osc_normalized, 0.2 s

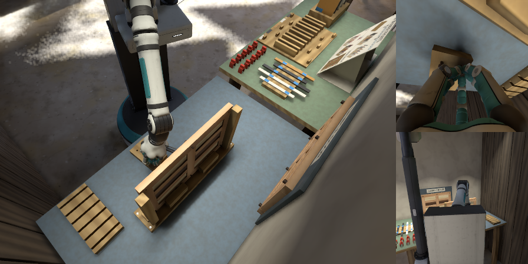R 651 -198 56, -3 -23 -97, -13 -96 23, 8, tips 0 -10 147, 10 -3 148, 8 10 147, -8 11 147, -10 -4 148. Base. Camera 1084 -243 934, -46 27 -85, 44 90 5

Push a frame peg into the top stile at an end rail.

[-0.004, -0.003, 0.098, 0.011, -0.010, 0.000, 1.00, 0.000, 0.000, 0.000, 0.000, 0.000, 0.000, 0.000, 0.000, 0.000, 0.004, 0.006, 0.004, 0.000, 0.000, 0.000, 0.000, 0.000, 0.000]
